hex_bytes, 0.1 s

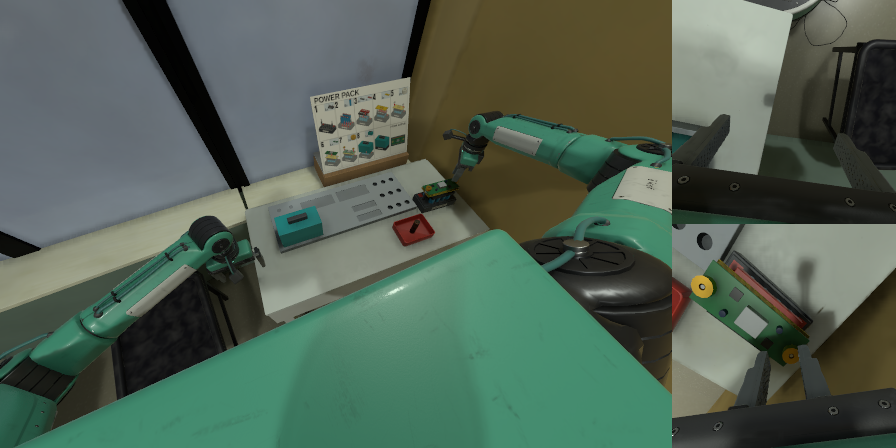R 459 612 630, 0 100 0, 35 -1 94, 30. L -285 649 260, 0 100 0, -91 0 -41, 110. Base. Camera 1494, 0 83 55, 100 0 0

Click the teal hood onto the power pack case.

90075E7817F48076DEBA7800800800800800800000800800800
